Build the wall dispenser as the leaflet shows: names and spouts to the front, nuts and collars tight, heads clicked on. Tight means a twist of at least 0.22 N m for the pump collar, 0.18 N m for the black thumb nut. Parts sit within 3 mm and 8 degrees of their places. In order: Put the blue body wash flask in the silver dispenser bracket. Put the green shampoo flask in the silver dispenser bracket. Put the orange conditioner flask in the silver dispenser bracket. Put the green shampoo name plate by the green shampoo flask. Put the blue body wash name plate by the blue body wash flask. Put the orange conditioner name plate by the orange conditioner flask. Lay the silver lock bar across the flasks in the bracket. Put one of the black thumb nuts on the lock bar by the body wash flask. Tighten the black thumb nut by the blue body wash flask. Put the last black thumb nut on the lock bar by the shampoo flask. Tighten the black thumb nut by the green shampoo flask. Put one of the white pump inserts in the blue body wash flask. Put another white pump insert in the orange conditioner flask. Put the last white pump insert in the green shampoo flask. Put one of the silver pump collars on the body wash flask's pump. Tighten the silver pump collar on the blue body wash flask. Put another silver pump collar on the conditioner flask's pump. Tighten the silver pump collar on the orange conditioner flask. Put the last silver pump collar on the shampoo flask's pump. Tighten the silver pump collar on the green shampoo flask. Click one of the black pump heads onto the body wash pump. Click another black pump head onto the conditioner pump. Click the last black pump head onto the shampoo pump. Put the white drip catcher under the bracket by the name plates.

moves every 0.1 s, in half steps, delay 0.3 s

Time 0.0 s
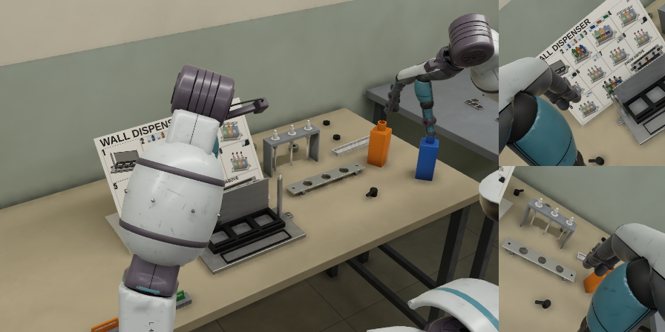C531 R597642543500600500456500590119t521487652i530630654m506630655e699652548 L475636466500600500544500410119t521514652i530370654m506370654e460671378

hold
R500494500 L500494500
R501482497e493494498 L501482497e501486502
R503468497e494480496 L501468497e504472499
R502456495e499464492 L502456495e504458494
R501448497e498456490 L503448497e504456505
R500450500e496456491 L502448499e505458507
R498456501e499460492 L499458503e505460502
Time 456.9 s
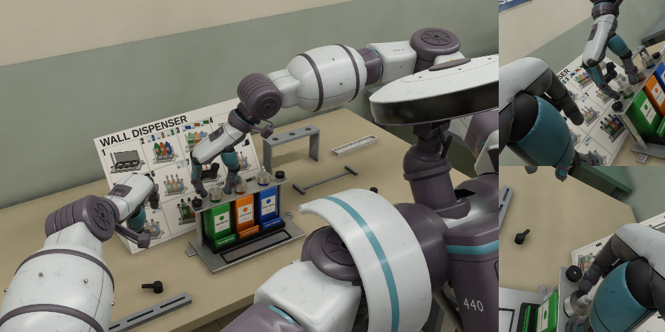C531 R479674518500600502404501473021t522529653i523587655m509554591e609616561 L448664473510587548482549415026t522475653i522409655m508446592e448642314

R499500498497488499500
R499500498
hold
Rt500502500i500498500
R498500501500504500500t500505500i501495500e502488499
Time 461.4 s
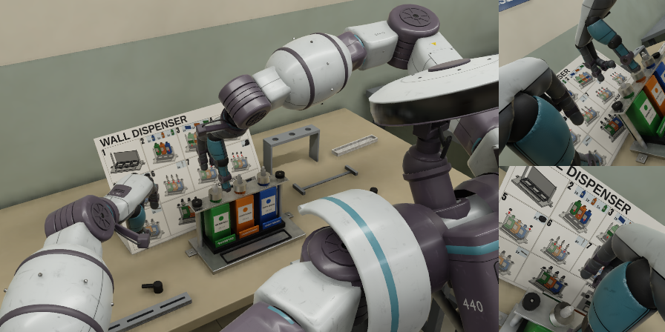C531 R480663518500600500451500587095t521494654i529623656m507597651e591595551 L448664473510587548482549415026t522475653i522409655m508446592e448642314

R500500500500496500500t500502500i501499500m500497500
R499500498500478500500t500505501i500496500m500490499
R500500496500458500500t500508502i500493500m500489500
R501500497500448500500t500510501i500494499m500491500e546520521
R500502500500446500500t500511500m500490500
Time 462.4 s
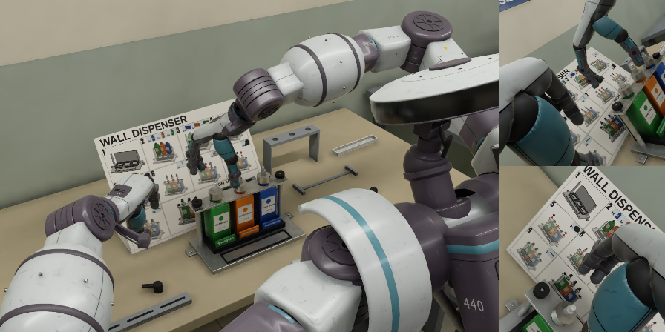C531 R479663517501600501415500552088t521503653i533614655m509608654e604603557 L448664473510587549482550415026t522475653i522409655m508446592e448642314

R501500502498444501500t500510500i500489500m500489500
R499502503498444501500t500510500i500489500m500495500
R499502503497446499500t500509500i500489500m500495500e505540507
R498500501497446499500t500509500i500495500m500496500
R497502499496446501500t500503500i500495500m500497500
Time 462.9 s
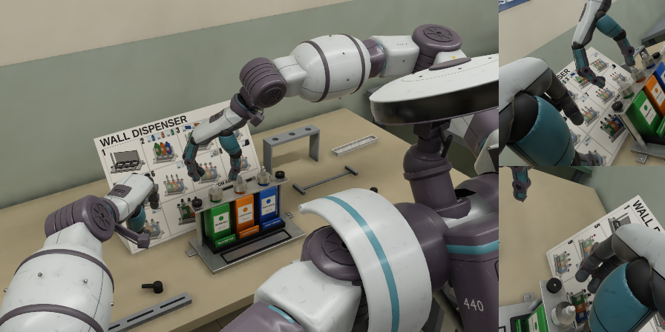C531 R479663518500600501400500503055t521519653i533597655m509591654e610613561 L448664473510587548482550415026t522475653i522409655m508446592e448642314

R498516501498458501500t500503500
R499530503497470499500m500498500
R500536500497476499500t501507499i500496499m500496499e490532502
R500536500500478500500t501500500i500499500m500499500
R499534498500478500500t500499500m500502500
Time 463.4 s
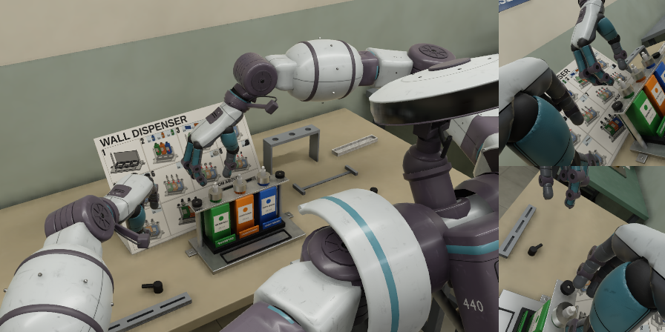C531 R478665518500600501408500460039t521528653i533587655m509587654e607625562 L448664473510587548482549415026t522475653i522409655m508446592e448642314

R499532498500478500500t500498500
R498522501500486500500i500501500
R500508500
hold
hold
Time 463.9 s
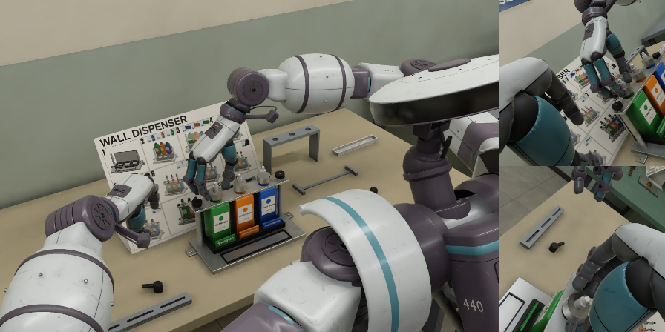C531 R478674518500600500419500442037t522529653i533586655m509587654e605633562 L448664473510587548482549415026t522475653i522409655m508446592e448642314

R501500502499502498500t500501500i500498500m500499500
R499500503499504498500t500504500i500495500m500495500
R499500503500506500500i500495500
R500500500500510500500t500504500i500495500m500495500
R502500499500514500500t499503500i500499500m500495500
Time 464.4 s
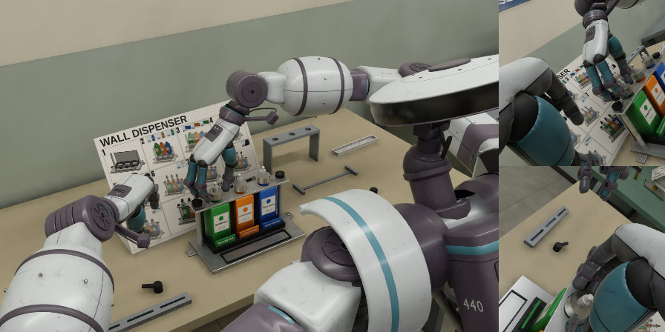C531 R478675518500600500418500442036t522530653i533586655m509587654e605632562 L448664473510587548482549415026t522475653i522409655m508446592e448642314

R502500499500518500500t500498500m500495500
R502500499500528500500m500495500e515470501
R500500500500540500500t501507499i500495499m500498499
R502498499502544499500t502521495i499489497m499492496
R504500499503544501500t503533489i498483494m499487493
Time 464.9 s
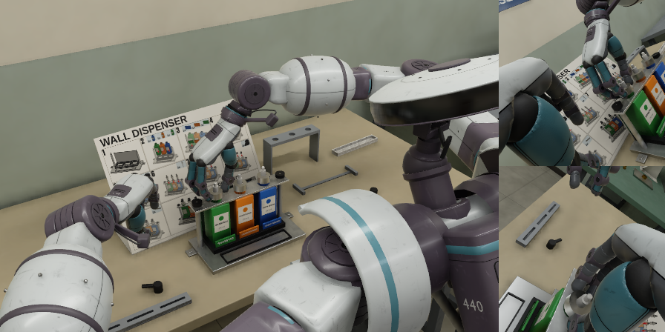C531 R478675518501600500411500453029t521532653i534582655m509579655e607629562 L448664473510587548482550415026t522475653i522409655m508446592e448642314

R502498499501546502500t505534488i497481494m499485493
R502498499501546502500i497481494e502462495
R502498499502546499500
R501498497502544499500
R501498497501544502500i497480493
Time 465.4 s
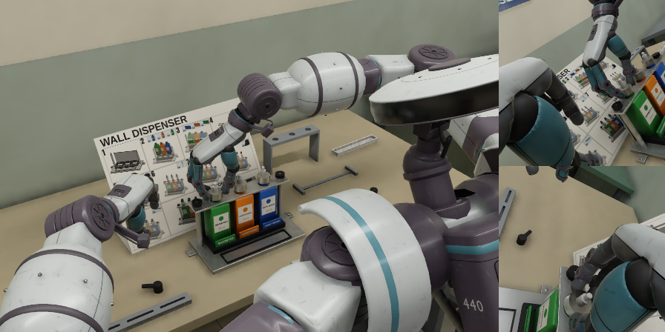C531 R479675518500600499400500497022t520536652i534581654m508577653e610619562 L448664473510587548482549415026t522475653i522409655m508446592e448642314

R501498497503544501500e482470492
R501498497502546499500
R499498498502546499500
R502498499502546499500t510533488m500486494
R502498499502544499500e463476486
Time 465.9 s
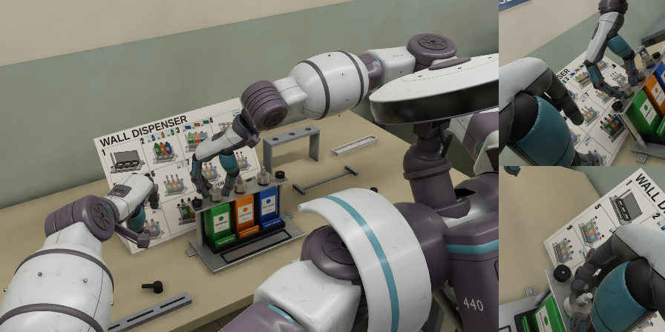C531 R479675518500600500406500533022t518536652i535580654m508577653e606612560 L448664473510587548482549415026t522475653i522409655m508446592e448642314

R501498497502544499500
R501498497502544499500
R501498497502534499500t513533488m499485494
R502498499501524497500
R502500499500500500500t515533488
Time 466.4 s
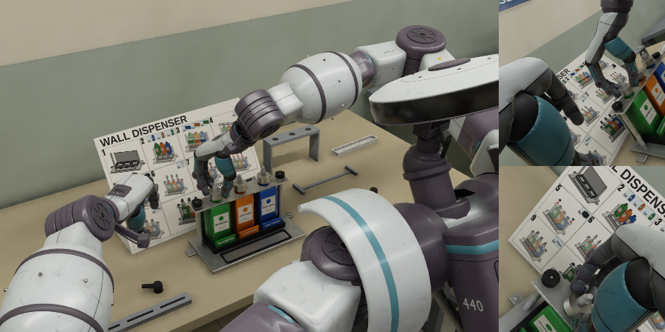C531 R480675518500600500427500568021t515537652i535579654m509578654e597608557 L448664473510587548482549415026t522475653i522409655m508446592e448642314

hold
R503500501
hold
Rt513534488
hold
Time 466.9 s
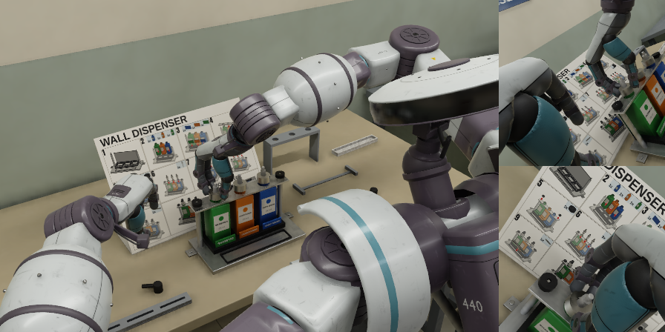C531 R480675518499600500432500574022t518536652i535579654m509579654e596609557 L448664473510587548482549415026t522475653i522409655m508446592e448642314

R500500500500506500500
R500500500500514500500t514534487
R502500499500520500500
R502500499500522500500e482488492
R502500499500520500500
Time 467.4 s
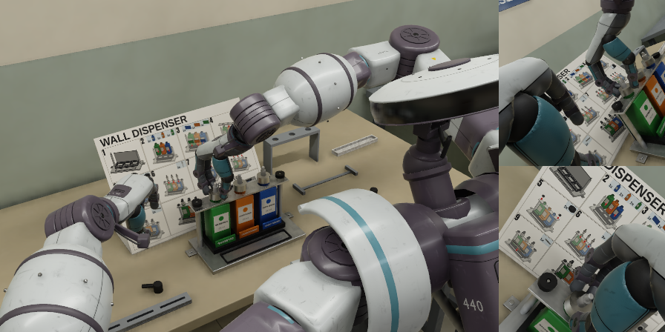C531 R480675518500600500434500575022t518536652i535579654m509579654e595608556 L448664473510587548482549415026t522475653i522409655m508446592e448642314

R502500499500520500500
R500500500500500500500t515534487i495480493
hold
hold
hold
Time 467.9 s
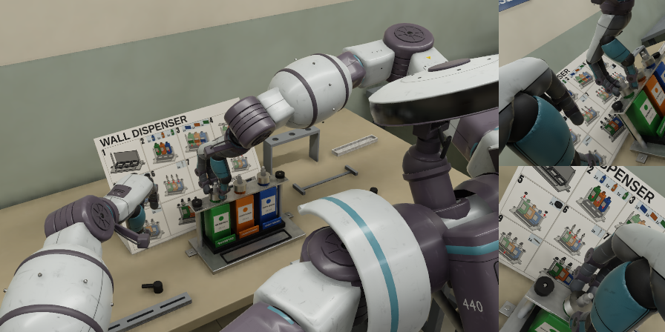C531 R480675517499600500446500584022t519537652i536579654m509578654e592607555 L448664473510587548482549415026t522475653i522409655m508446592e448642314

hold
Rt514532488i495480493
R502500499500506500500t507516496i497491497m500493497
R500500500500508500500t500499500i501500500m500499500
R500500500500508500500i500501500m500501500
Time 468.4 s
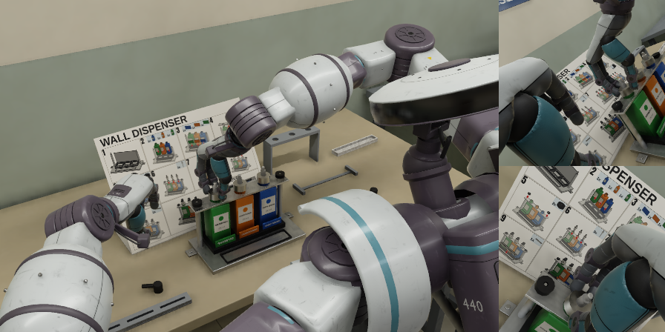C531 R480675518499600500442499582022t520536652i535579654m509578654e592607555 L448664473510587548482549415026t522475653i522409655m508446592e448642314

R500500500500508500500
Rt501500500i499501500m500501500
R500498500t501499500i500501500m500502500
R500486500500496500500t501495500i500505500m500506500
R500472500500492500500t502494500i499506500m500507500
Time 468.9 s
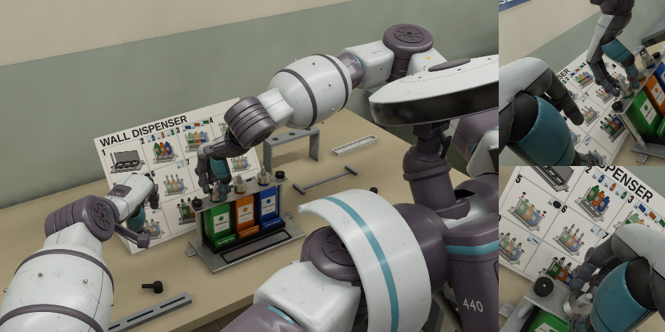C531 R480675518499600500447499585026t519534653i536582655m509580654e591607555 L448664473510587548482549415026t522475653i522409655m508446592e448642314

R502460499500494500500t502496500i498504500m500505500e514472497
R503456501t501499500i498501500
R500460500i499499500
R498472501
R498486501
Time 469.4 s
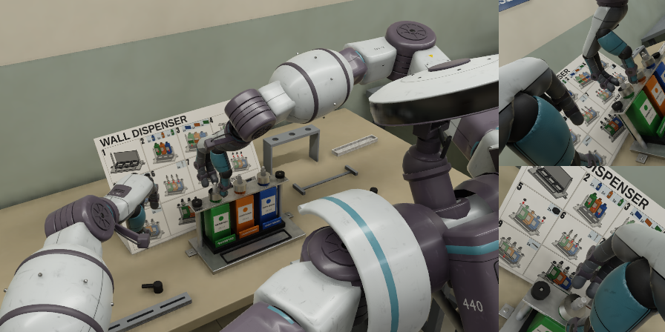C531 R480668518499600500444499583039t521528653i534588655m509587654e593603554 L448664473510587548482549415026t522475653i522409655m508446592e448642314

hold
R500500500
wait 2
Rt500496501i499506501m500495497
Rt500483503i496520503m498480484
Rt500470502i495533501m498468460
Rt501468499i493533497m500477454
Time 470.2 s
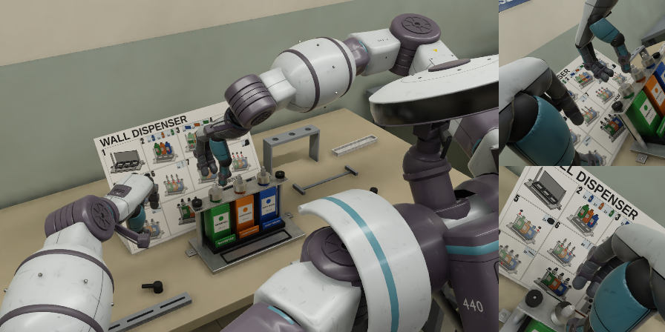C531 R480663518499600500444499583038t521528653i534587655m509587654e594601554 L448664473510587548482549415026t522475653i522409655m508446592e448642314

Rt501474496i493522495m501490464
Ri493510497m501498478
Rt500493498
Rm500499494
hold
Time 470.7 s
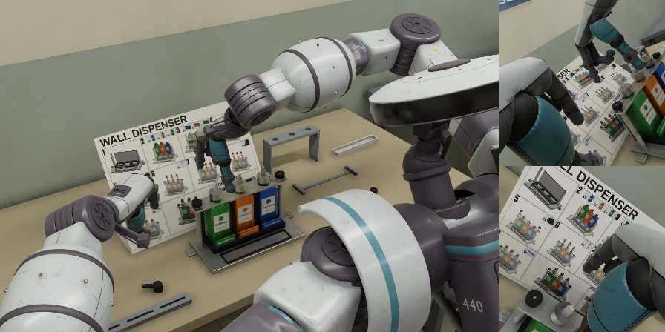C531 R480663518499600500444499583081t522490653i525627654m508555602e594601554 L448664473510587548482549415026t522475653i522409655m508446592e448642314

hold
hold
R499486515499496498500t500503501i500491502
R499472532499492498500t500507502i500487502
R498454552500488500500t500510501i500486501
R498442567500484500500t500511501i500489500e545484506
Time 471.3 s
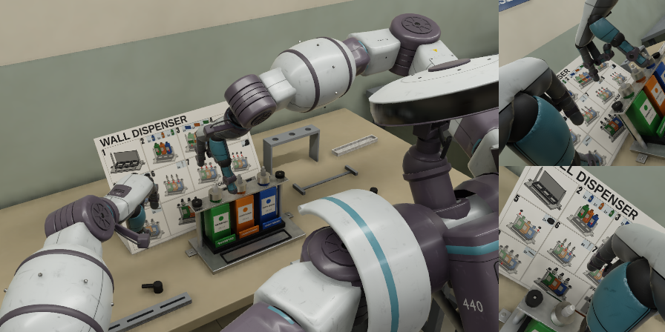C531 R480663518499600500443499582085t522486652i521629653m508554593e594601554 L448664473510587548482549415026t522475653i522409655m508446592e448642314

R496430581500480500500t500510500i500490500
R495422589500480500500t500510500i500490500
R495424594500478500500t500510500i500489500
R495430598500478500500t500510500i500489500e532498505
R493444605498478501500t499509500i500489500e524506506
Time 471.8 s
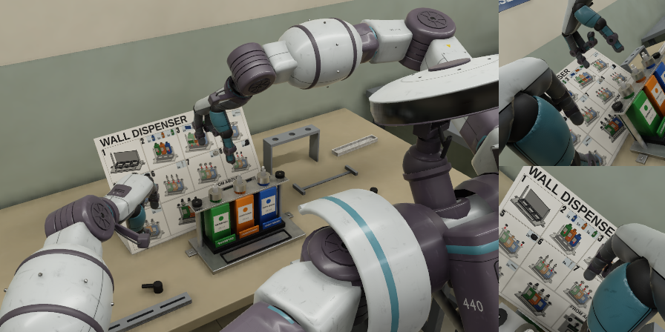C531 R479648535500600500432500573059t522501654i522608655m508554593e605598556 L448664473510587549482550415026t522475653i522409655m508446592e448642314

R493456612498478501500t499509500i500489500e515514507
R493476616501478502500t500509500i501489500e508528510
R492490621501478502500t500509500i500495500e499530509
R493500622500478500500t500510500i500496500e486534508
R493502622500478500500t500511500i500498500e476534505
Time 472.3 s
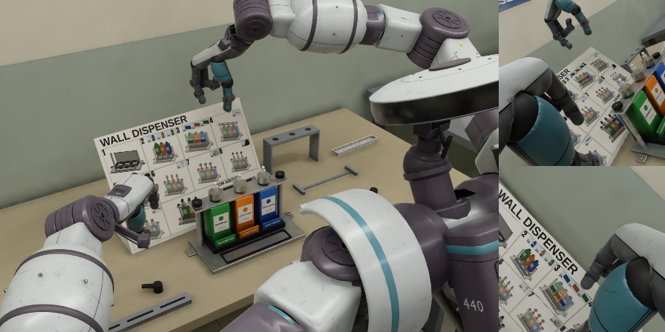C531 R477631563500600499418501558036t521516654i522591655m508554593e610601558 L448664473510587548482550415026t522475653i522409655m508446592e448642314

R492506621501478502500t500501499i501496499e465530503
R492506619501478502500t500506498i501491498m500500497e454526498
R493516616501476502500t500502500i500499500m500501500e440526495
R493532610501474502500t500504500i500499500
R495568588502474499500t501509499i501494499m500500498
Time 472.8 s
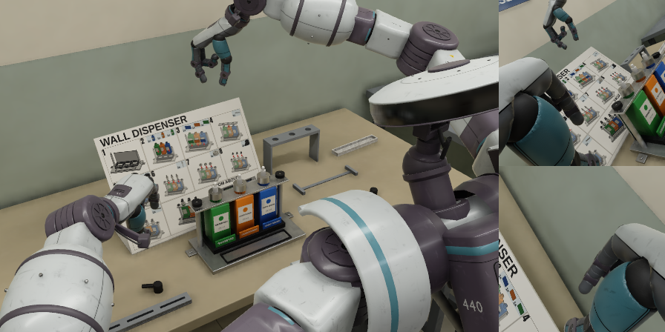C531 R475631596500600499408501539021t521527653i523584654m508554593e602609558 L448664473510587548482549415026t522475653i522409655m508446592e448642314

R495596560502474499500t500501500i500502500m500500501
R499614530503474501500i499504501
R499620509503476501500e498566507
R502622499500478500500e501566504
R501620497500478500500e496564501
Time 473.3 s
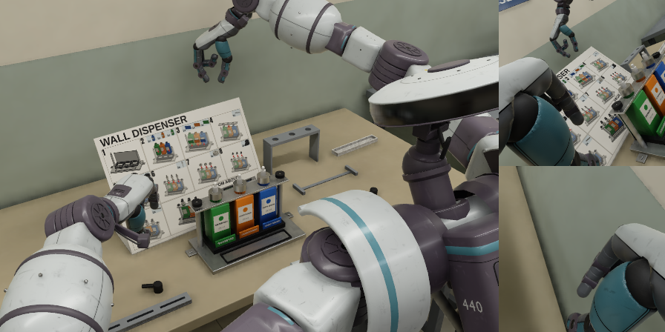C531 R474646619500600499401500516013t522534653i523581654m508554592e588623557 L448664473510587548482549415026t522475653i522409655m508446592e448642314

R499624498500478500500e494566496
R499620498500480500500
R499606498498484501500
R501590497500488500500
R501566497500492500500
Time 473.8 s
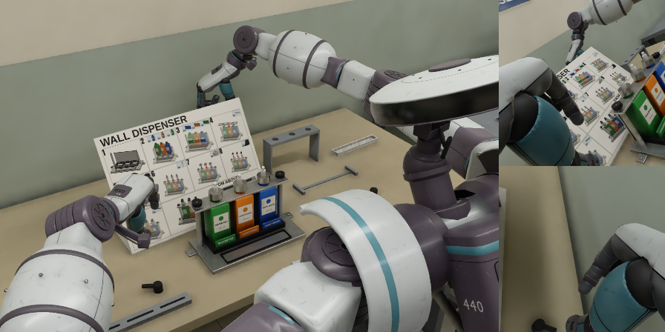C531 R474680620500600500400500495017t521531653i523584655m508554593e586640557 L448664473510587548482549415026t522475653i522409655m508446592e448642314

R501544497500496500500
R500520500
hold
hold
hold
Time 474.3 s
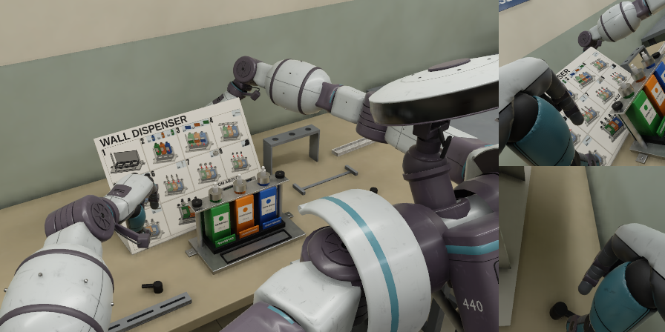C531 R474699620500600500401500487017t521531653i523584655m508554593e583649555 L448664473510587548482549415026t522475653i522409655m508446592e448642314

R499514496
R497528493
R497536493e506514500
R497532493
R497528493
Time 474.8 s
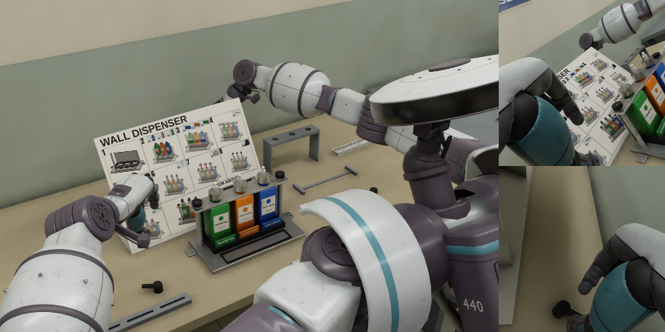C531 R473703619500600500401500487017t521531653i523584655m508554593e583651555 L448664473510587548482549415026t522475653i522409655m508446592e448642314

R498524494
R499514498
hold
hold
hold
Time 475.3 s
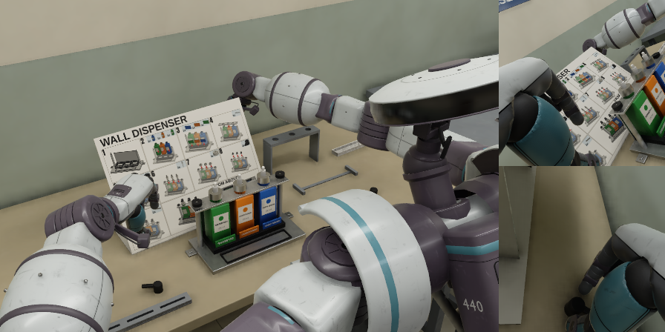C531 R473709618500600500401500487017t521531653i523584655m508554593e584654554 L448664473510587548482549415026t522475653i522409655m508446592e448642314

Rt500504500i501496500
Rt500505500i501495500
Rt500505500i501495500
Rt500504500i500495500
Rt500503500i500495500
Rt500503500i500495500
Rt500499500i500499500
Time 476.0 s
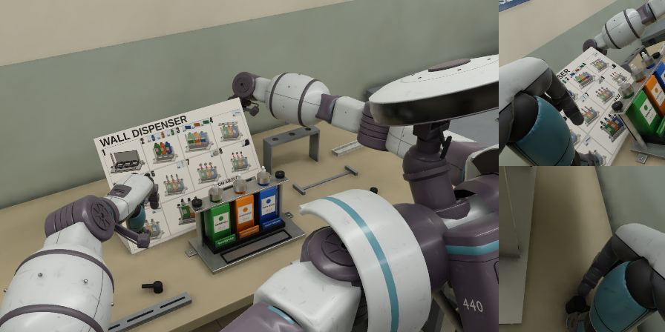C531 R473709618500600500401500487010t522536653i524579655m508554593e584654554 L448664473510587548482549415026t522475653i522409655m508446592e448642314

Rt500506498i501493498m500500498
Rt501513496i502487495m500499496
Rt502518495i503484494
Rm500500496
Rm500500496
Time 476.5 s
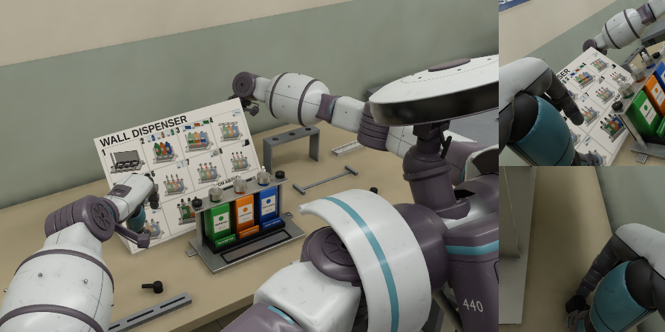C531 R473709618500600500401500487006t521538653i524575655m508554592e584654554 L448664473510587548482549415026t522475653i522409655m508446592e448642314

Ri502485495m500500496
Rm500500496
hold
R500494500m500500496
R500484500
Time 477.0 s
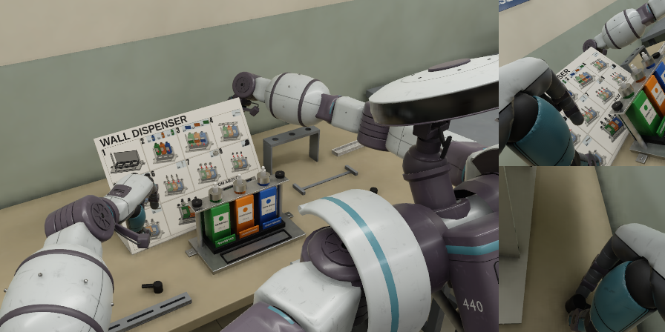C531 R473709618500600500401500487005t521539653i524574654m508554586e584654554 L448664473510587548482549415026t522475653i522409655m508446592e448642314

R500478500m500500496
R502478499
R500484500m500501498
R500492500
hold
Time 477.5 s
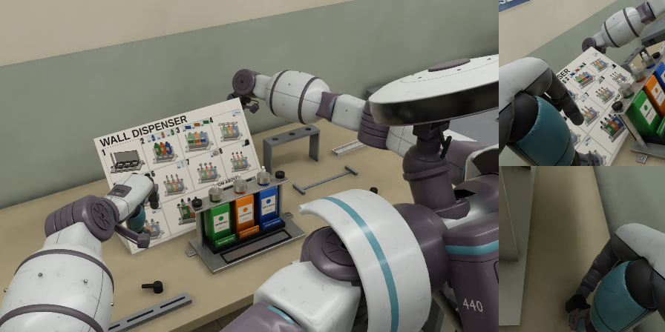C531 R473705618500600500401500487005t521539653i524574654m509554580e585652555 L448664473510587548482549415026t522475653i522409655m508446592e448642314

hold
hold
R515486499500510500500
R533470498502522499500
R557448498503536501500e619472538
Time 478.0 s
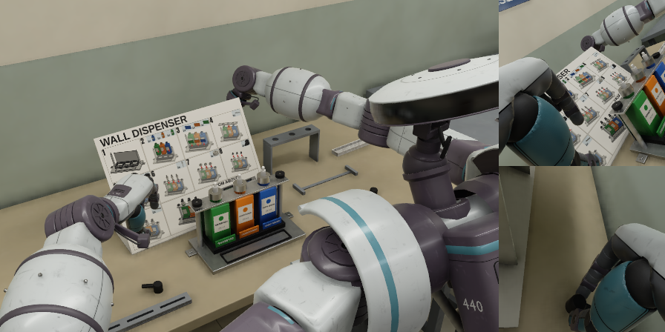C531 R473703617500600500401500488005t521539653i524574654m509555579e585652555 L448664473510587548482549415026t522475653i522409655m508446592e448642314

R574434493501546502500e636458536
R588422490500552500500
R591418487500558500500
R594416488500560500500
R596416487500560500500
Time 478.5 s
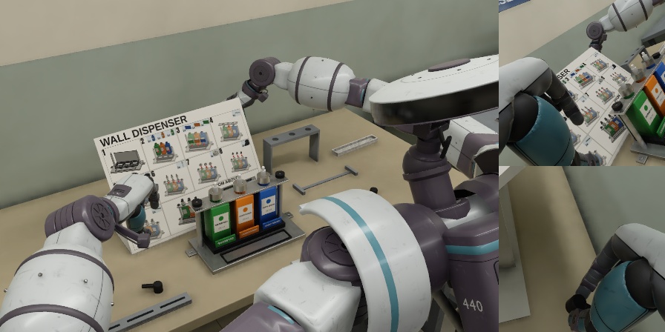C531 R489690616500600501402500521005t521539653i524574654m509555579e615644563 L448664473510587549482550415026t522475653i522409655m508446592e448642314

R596416487500562500500e590432494
R594414488500562500500
R591414485499562498500
R584420479499562498500
R565432462499562498500e525446488 Le500502500
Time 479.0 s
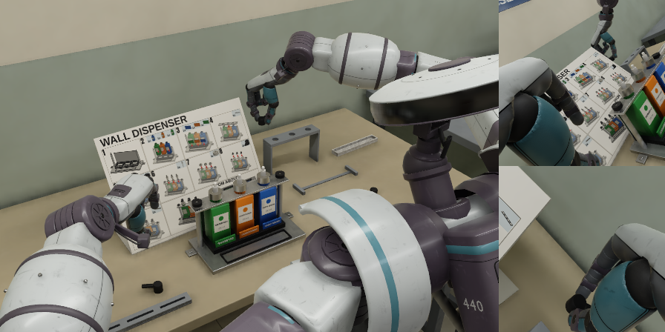C531 R515668611499600501429499571005t521539653i524574654m509555579e643627563 L448664473510587549482550415026t522475653i522409655m508446592e448642314

R543446443499564498500e497446493
R511464417499564496500e463452499
R484480397499564496500e427458504
R465490385499562496500e403450503
R455498380499560496500e387414490
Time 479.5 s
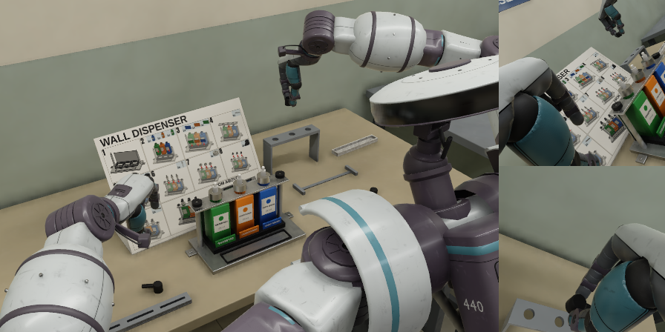C531 R530652598498600501480499598005t521539653i524574654m509555579e649615561 L448664473510587548482550415026t522475653i522409655m508446592e448642314

R453498377498560494500e380378471
R455496376498560494500e376368455
R455498376499560496500e372380444
R456498378497560497500t503517495m500501500e371408442
R456502380497562497500e373426437
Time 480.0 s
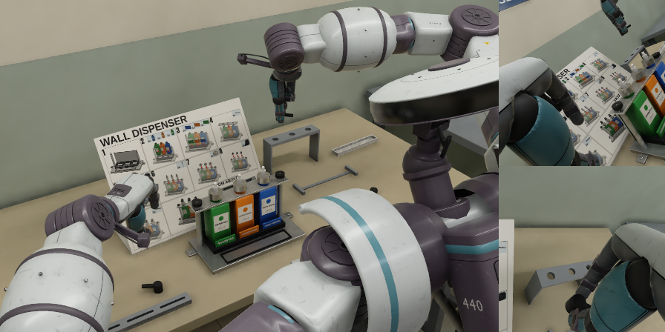C531 R520651567498600501536500593005t521539653i524574654m509555579e623591556 L448664473510587548482549415026t522475653i522409655m508446592e448642314

R459510385497560497500e381454445
R467526412497554497500e404490466
R479544444497542497500e429500476
R490552474495526498500e454494479
R495542491e476496488
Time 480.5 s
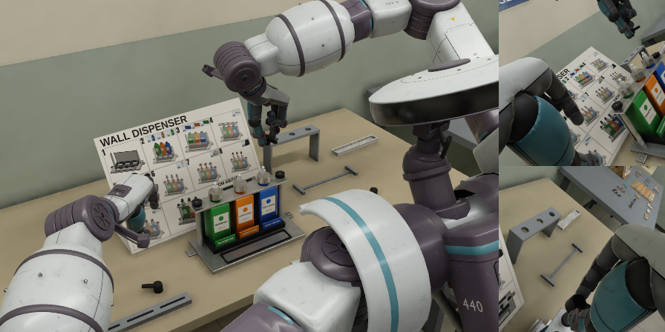C531 R510654537498600502580500560005t522539653i524574654m509556579e594575542 L448664473510587548482549415026t522475653i522409655m508446592e448642314

R499522496
R499508498
hold
hold
R501506497500504500500
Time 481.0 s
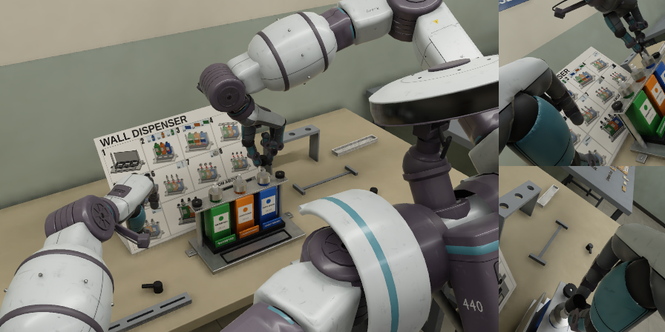C531 R509662534499600500586500550005t522539653i524574654m509556579e587575539 L448664473510587548482549415026t522475653i522409655m508446592e448642314

R503512497502506499500
R501514497
R499512498
R500512500
R500510500
R500508500501500502500
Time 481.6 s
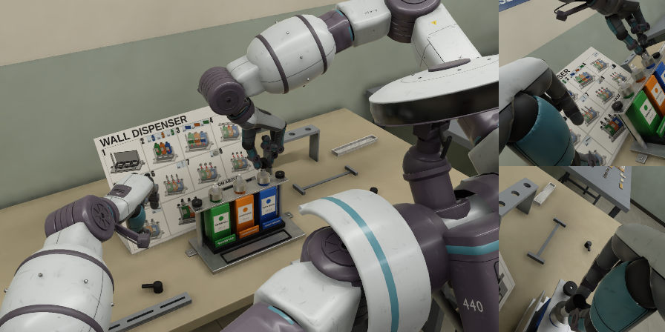C531 R509665533500600501588500548005t522539653i524574654m509556579e586576540 L448664473510587548482549415026t522475653i522409655m508446592e448642314

R500506500
R500506500
hold
hold
R500500500
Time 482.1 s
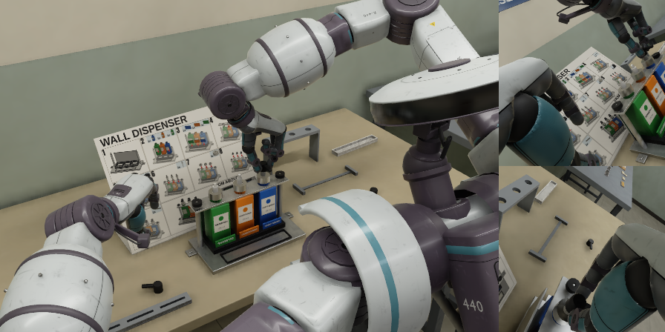C531 R509667533499600502588500548005t522540653i524575654m509556579e586577540 L448664473510587548482550415026t522475653i522409655m508446592e448642314

R500496500
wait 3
R500498500500502500500t502508498i501493498
R500498500500506500500t500501500i500499500
R500498500500506500500t500499500i500501500
R500498500500504500500
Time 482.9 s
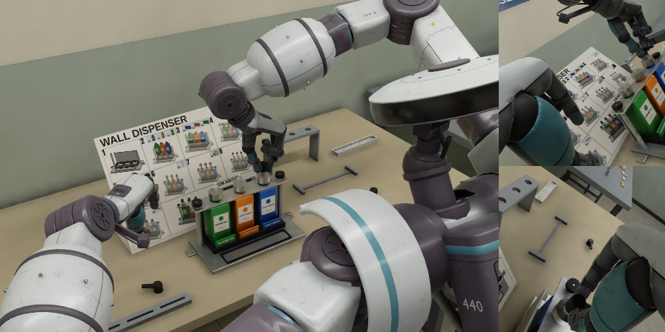C531 R509667533499600501588500548005t522540653i524575654m509556579e586577540 L448664473510587548482549415026t522475653i522409655m508446592e448642314

R500500500500504500500t500499500i500500499
R500496500i500501500
R500480500500496500500t500495500i499505500m500500501e503482490
R503458501500488500500t501493500i499509500m500501504
R512436504500480500500t500495500i499507500m500499508
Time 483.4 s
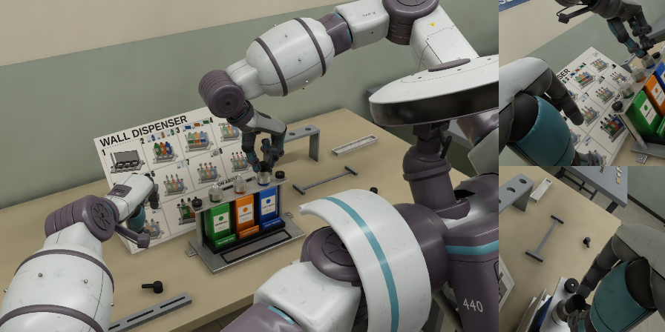C531 R509666534499600501590500544009t521537653i524577654m509556579e586577540 L448664473510587548482549415026t522475653i522409655m508446592e448642314

R528430513499474498500t500498500m500498510
R565450529501464497500
R598478544500454500500m500500503e633482522
R619492553500450500500m500500503e657494526
R621494554499452498500e665508523
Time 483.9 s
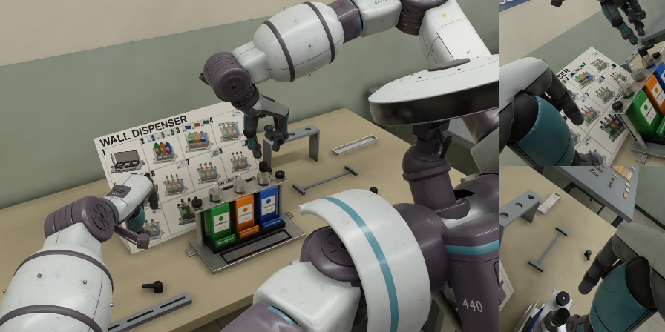C531 R513653535500600501581500559018t521531653i523585655m509554588e598569539 L448664473510587549482550415026t522475653i522409655m508446592e448642314

R618498551499454498500m500500503e668520515
R615502548500454500500e676532506
R612512547500454500500e676546497
R608524547499454498500e669558489
R600546543499452498500e661576484
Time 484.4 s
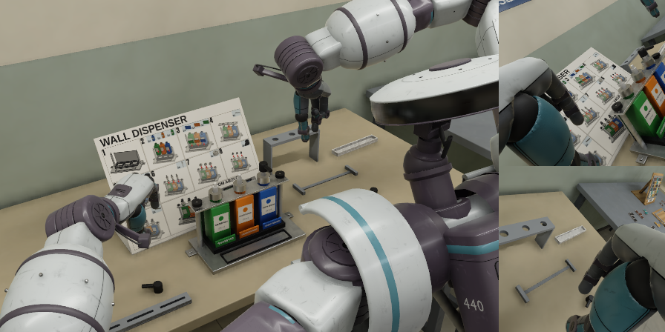C531 R544651549500600501546500589018t521531653i523585655m509554592e644572545 L448664473510587549482550415026t522475653i522409655m508446592e448642314

R593568542500452500500e656594477
R584586536500452500500e645604471
R579596532500452500500e633610462
R574602532500452500500e623608451
R572604531500454500500e613608442
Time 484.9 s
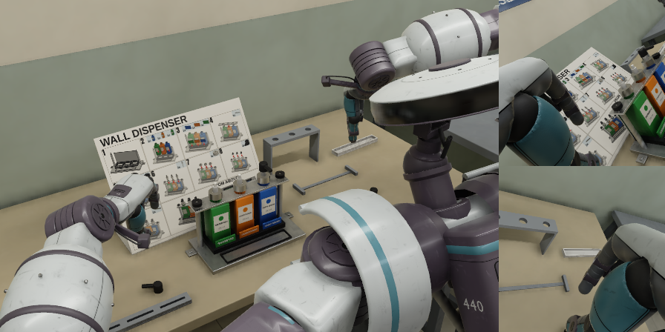C531 R571663560500600500503500600018t521531653i523585655m509554593e686594540 L448664473510587549482550415026t522475653i522409655m508446592e448642314

R561596526498460501500e596610444
R551586521498468501500e571604451
R534570515500480500500e545574468 Le497496499
R516552509501490502500e521540483
R504530505e508510493
